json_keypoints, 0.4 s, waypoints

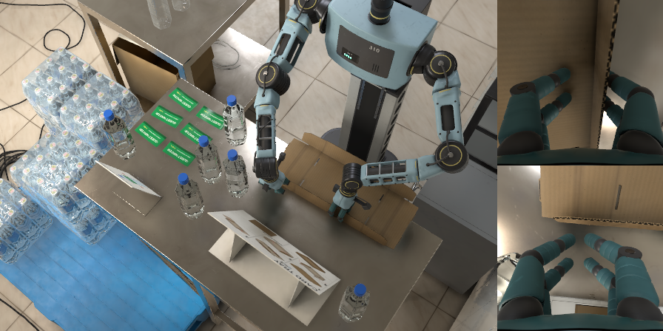R 532 -62 66, -24 -1 -97, -10 99 2, 10, tips 18 -13 131, 19 13 131, -19 13 131, -19 -17 131. L 468 172 20, 14 0 -99, 99 -2 14, 31, tips 19 28 131, 19 -19 130, -19 -19 130, -19 29 132. Base. Camera 1236 439 1840, -35 -31 -88, -59 81 -5
{"right": {"points": [560.5, -60.8, 182.2, 533.5, -76.6, 65.4, 530.4, -47.1, 65.9], "thumb": [18.3, -13.0, 131.2], "index": [18.6, 12.9, 131.4], "middle": [-18.6, 12.7, 131.4], "ring": [-18.6, -17.4, 131.4]}, "left": {"points": [451.4, 172.7, 138.8, 493.5, 172.0, 23.5, 443.0, 173.0, 16.4], "thumb": [18.6, 27.9, 131.4], "index": [18.6, -19.3, 130.4], "middle": [-18.6, -19.5, 130.5], "ring": [-18.6, 29.2, 131.6]}, "base": [0.0, 0.0, 0.000]}

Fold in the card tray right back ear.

{"right": {"points": [505.7, -68.5, 164.2, 476.8, -80.3, 47.7, 477.0, -56.2, 47.7], "thumb": [18.3, -10.0, 131.2], "index": [18.6, 10.4, 131.4], "middle": [-18.6, 10.2, 131.4], "ring": [-18.6, -9.7, 131.4]}, "left": {"points": [450.0, 172.6, 133.2, 490.3, 172.3, 17.8, 443.4, 173.2, 11.1], "thumb": [18.6, 24.6, 130.5], "index": [18.6, -19.4, 130.7], "middle": [-18.6, -20.7, 130.5], "ring": [-18.6, 24.3, 131.0]}}
